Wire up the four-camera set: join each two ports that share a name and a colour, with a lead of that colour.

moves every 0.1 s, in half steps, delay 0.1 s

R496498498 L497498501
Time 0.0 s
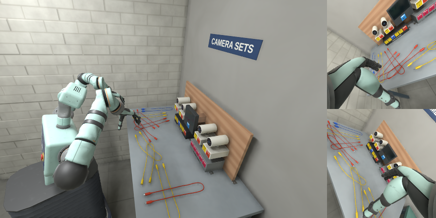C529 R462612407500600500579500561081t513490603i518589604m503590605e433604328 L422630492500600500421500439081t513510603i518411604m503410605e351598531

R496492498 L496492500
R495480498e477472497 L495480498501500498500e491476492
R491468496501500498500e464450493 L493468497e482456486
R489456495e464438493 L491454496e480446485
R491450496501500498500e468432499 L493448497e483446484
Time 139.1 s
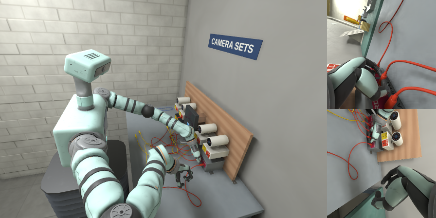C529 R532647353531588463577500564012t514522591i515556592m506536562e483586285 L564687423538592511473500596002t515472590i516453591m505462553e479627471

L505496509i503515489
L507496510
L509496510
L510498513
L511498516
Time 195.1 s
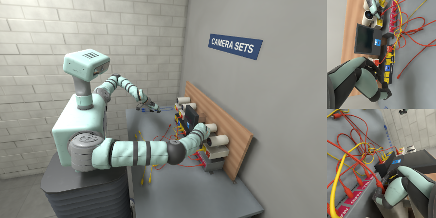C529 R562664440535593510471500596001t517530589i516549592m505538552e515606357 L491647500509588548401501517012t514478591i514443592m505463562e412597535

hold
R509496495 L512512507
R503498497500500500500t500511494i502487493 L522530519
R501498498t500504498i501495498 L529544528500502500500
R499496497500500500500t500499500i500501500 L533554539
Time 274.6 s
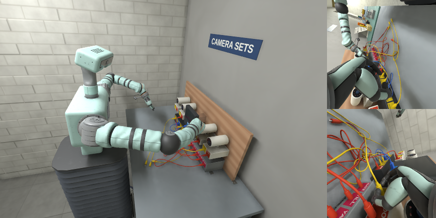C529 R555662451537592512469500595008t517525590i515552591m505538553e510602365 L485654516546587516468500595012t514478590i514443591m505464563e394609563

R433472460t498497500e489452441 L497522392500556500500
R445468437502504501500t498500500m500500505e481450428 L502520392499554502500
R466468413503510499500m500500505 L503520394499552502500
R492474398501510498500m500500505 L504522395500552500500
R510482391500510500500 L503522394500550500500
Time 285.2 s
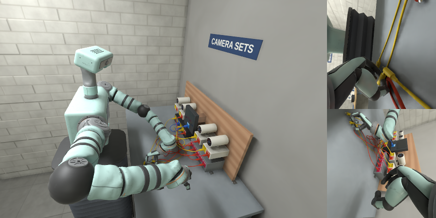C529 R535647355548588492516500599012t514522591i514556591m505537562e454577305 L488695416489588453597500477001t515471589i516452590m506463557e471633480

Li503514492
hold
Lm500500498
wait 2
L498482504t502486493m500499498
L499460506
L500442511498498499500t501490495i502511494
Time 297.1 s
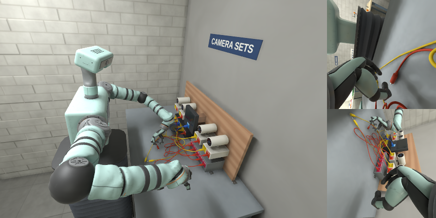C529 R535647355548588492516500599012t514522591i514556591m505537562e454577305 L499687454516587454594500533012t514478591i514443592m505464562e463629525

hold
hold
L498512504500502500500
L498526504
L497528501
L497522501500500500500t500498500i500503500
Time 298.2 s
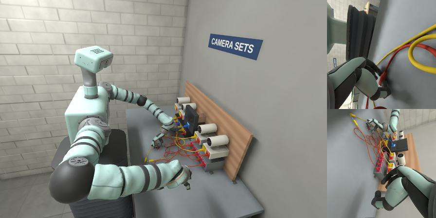C529 R535647355548588492516500599012t514522591i514556591m505537562e454577305 L499695454516587454595500532006t515474591i515448591m505464562e462634523

Lt500498500i500505500
Lt500502500i500501500
Lt501496497i501505497m500500499
Lt501490494i502510494m501500497
Lt502485492i503513492
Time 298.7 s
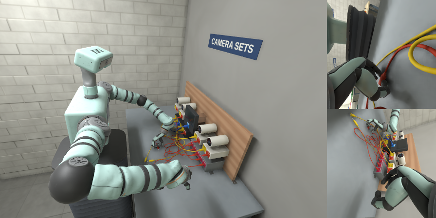C529 R535647355548588492516500599012t514522591i514556591m505537562e454577305 L499695454516588454595500532003t515473590i515451591m505464562e462634523

Lt502487494m500500497
Lt502486493i503514492m500500497
L497494501
L498478499500496500500m500500497
L502458496500490500500t501487494i503513493e505474513
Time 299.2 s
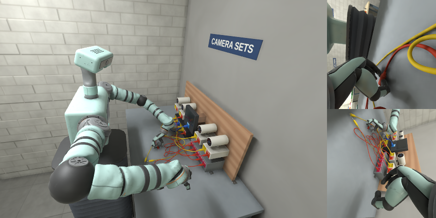C529 R535647355548588492516500599012t514522591i514556591m505537562e454577305 L499694454516588454595500532002t515472590i515452591m505464557e462633523

L502440496500480500500t500492496i502509496m500500497e501464529
L503426499500466500500t500495498i501506497
L506418507500452500500t500494497i501507496
L509416515498442499500t501492496i501509495m500499499
L508424521497438501500t501490495i502510494m500499499
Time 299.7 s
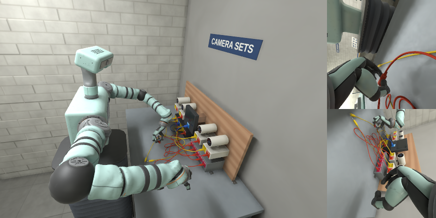C529 R535647355548588493516500599012t514522591i514556591m505537562e454577305 L501676455530588463580499561002t515472590i515452591m505464554e458622536

L508436526497436501500t501488494i502511493e467450551
L509448530498434499500t501487494i503513492m500499499
L512458533500434500500t502486493i503514491
L511472540500436500500t501490495i500511493
L509484543498438499500t502489495i502511493
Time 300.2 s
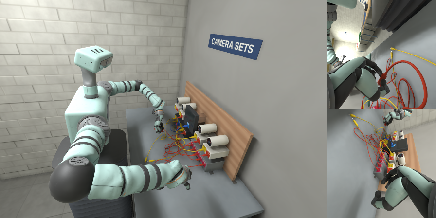C529 R535647355548588492516500599012t514522591i514556591m505537562e454577305 L505662463546588487529499596002t514472590i515452591m505462553e449607548

L509492545498442499500t502488494i502512492
L510496548500446500500t502489495
L512498553500444500500t502490495i501510493
L511498559500440500500t502495498i500506496
L511496570500436500500t502494498i501507496
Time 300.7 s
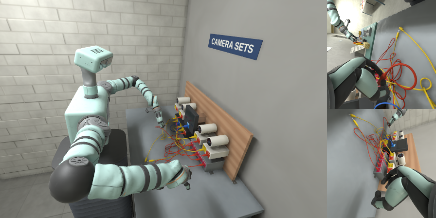C529 R535647355548588492516500599012t514522591i514556591m505537562e454577305 L508661478547587513474500597002t514472589i516452591m505462553e441606553

L511496579500434500500t502492497i502508495
L513498591500438500500t501490496i502510494
L511498601501442498500t501489495i502511493
L509502604501448498500t502487494i502513492
L508506606500456500500t502486492i503514490
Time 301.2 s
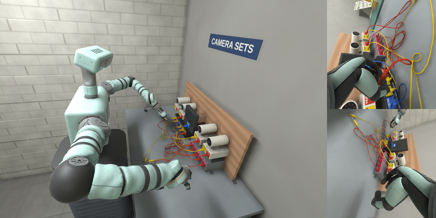C529 R535647355548588492516500599012t514522591i514556591m505537562e454577305 L511660503533587536426500567002t515472590i515452591m505462553e432607558

L506512607500462500500i503514491
L502514606502466501500
L500514594502476501500t501486493
L500514579500484500500t501488494i503512492
L499510563t500492496i502509494
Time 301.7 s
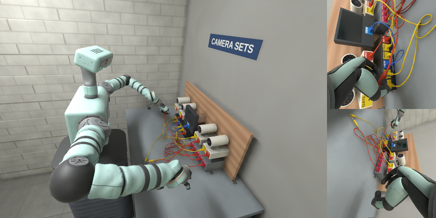C529 R535647355548588492516500599012t514522591i514556591m505537562e454577305 L512665531520588544409500541002t516472590i516453591m505462553e423606561

L498506545501496498500t499495498i501506497
L499502523
Li500506496
L497498501502500501500
hold
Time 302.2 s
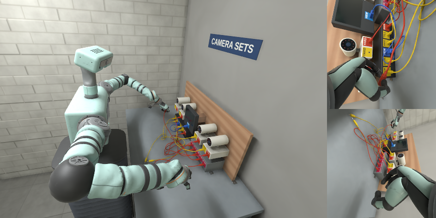C529 R535647355548588492516500599012t514522591i514556591m505537562e454577305 L512666539519587545408500538003t515472590i516452591m505462553e420605562

hold
hold
hold
hold
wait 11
L506496501497514501500
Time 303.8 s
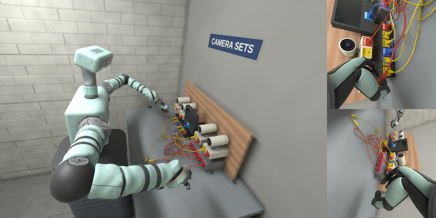C529 R535647355548588492516500599012t514522591i514556591m505537562e454577305 L512666539519587545408500538003t515472590i516452591m505462553e421605562

L513492501497530503500
L516492503497534503500
L518492504496534500500t501494498
L516492503496532500500e512478497
L514492502497530501500
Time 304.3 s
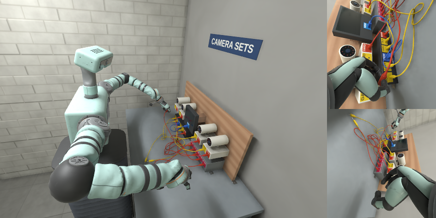C529 R535647355548588492516500599012t514522591i514556591m505537562e454577305 L517666539528589536421500562003t515472590i516452591m505462553e422601561

L514492502499528502500
L514494502498526504500
L516494503498530504500
L518494504497534503500
L523496503496540505500t500493497i500507496
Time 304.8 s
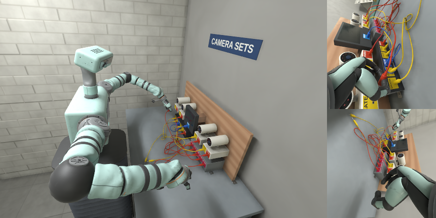C529 R535647355548588492516500599012t514522591i514556591m505537562e454577305 L522664540534591525441499581003t516472590i516452591m505462553e427603560

L525496502498544505500t500491496i501508495
L525496502498540505500t501490495i502510495
L522496501498534504500t500488494i502511494
L511496500499520502500t501487493i502512492
Lt501488494
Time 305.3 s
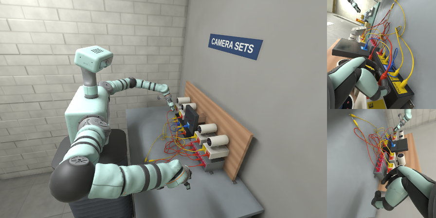C529 R536647355548588492516500599012t514522591i514556591m505537562e454577305 L529664540536593510473500596002t516472590i518453591m505462553e438610555

Lt501493497i500508495
Lt500495498i500506497
hold
hold
Lt500494497
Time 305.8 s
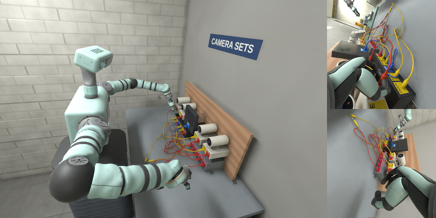C529 R535647355548588492516500599012t514522591i514556591m505537562e454577305 L529664540536593510474500596003t516473590i515453591m505462553e438610555

hold
L504498500501508498500
L513500501502516495500
L513500501502514496500
L508500501501506498500
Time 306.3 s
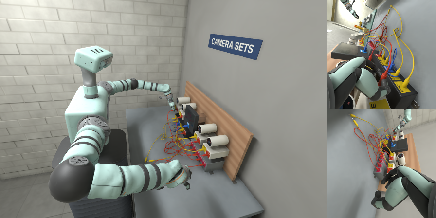C529 R535647355548588492516500599012t514522591i514556591m505537562e454577305 L531665540539592508481500598003t516473590i515453591m505462553e442612552

L507498503
L505496502
L504494502
L502496501t499493497i501507496
Lt499491496i502509495
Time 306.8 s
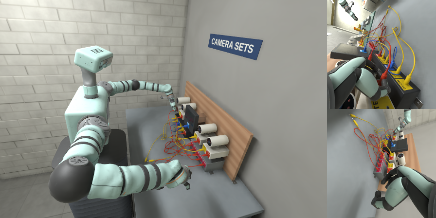C529 R535647355548588492516500599012t514522591i514556591m505537562e454577305 L533665540539592508482499598003t517472590i515453591m505462553e443613551

Lt499489495i502510493
Lt500487494i503512492
L501494503t500484492i502514490
L505494502t500484491
L509494504
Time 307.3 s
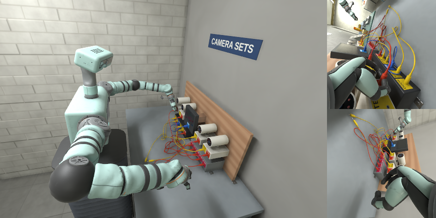C529 R535647355548588492516500599012t514522591i514556591m505537562e454577305 L533665541539592508482499598002t517472590i516453591m505462553e444613551

L509494504
L510496507
L510498507
L512498507
L515498506
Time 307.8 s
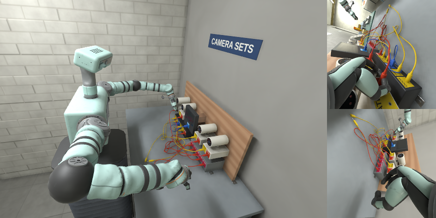C529 R535647355548587492516500599012t514522591i514556591m505537562e454577305 L535665541539592508482499598001t518471589i516452591m505462553e447613549

L515498506
hold
hold
L507498503
L502496501t499489495i502512494
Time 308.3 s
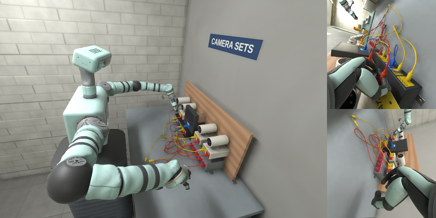C529 R535647355548587493516499599012t514522591i514556591m505537562e454577305 L535664541539592508483499598001t518471589i516452591m505462553e447613548

L500496500t500496498i501504498
L499496497498500499500t500501500i500499500
Lt500501500
L496498498t500501499i500498500
L480492496t500502500i500497500
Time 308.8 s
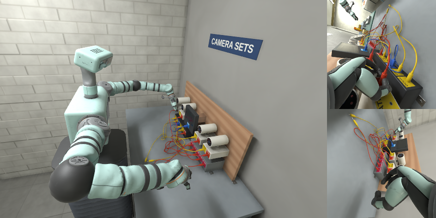C529 R535647355548588492516500599012t514522591i514556591m505537562e454577305 L535664541540591507483500598004t519473589i516451591m505462553e445613550

L461484489t499505500i499493500m500500501
L439476484t497506501m500501505
L422474479500502500500t497503501i499496501
L421472466500514500500t497502501i499497501m500500505
L429474452498526499500m500500505
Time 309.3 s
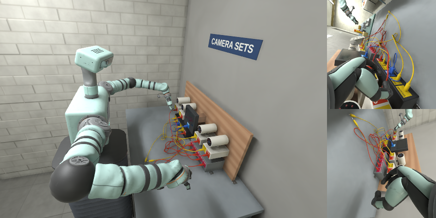C529 R535647355548588492516500599012t514522591i514556591m505537562e454577305 L521660537540591508484499599012t516479590i515444591m505463557e429608559

L445490432498536499500m500500505
L457504414498542499500t499500500
L464514403498542499500
L465516400498540499500
L465516400498536499500
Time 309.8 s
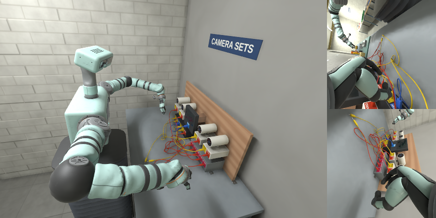C529 R536647355548588492516500599012t514522591i514556591m505537562e454577305 L508660514542591493519499598014t514479590i514443592m505463562e428610559

L464516402499534497500e531518485
L464516402499534497500e537518481
L466516402498534499500e541522476
L466516402498532499500
L466516402498532499500
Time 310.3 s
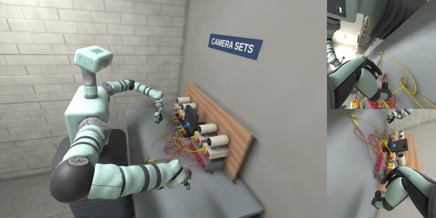C529 R535647355548588492516500599012t514522591i514556591m505537562e454577305 L499665486539590479549499587014t514479590i514443592m505463562e438616554

L466516402498532499500
L466516402498532499500
L468516403496532498500
L465516404496532498500
L465516404498534499500
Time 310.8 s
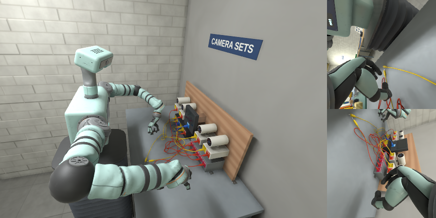C529 R535647355548588492516500599012t514522591i514556591m505537562e454577305 L491671458531589467574500568014t514479590i514443592m505463562e452625541

L468516403498536499500e556520426
L470518404497540497500e553518418
L469524410496542498500
L474534425498540499500
L480544445498536499500
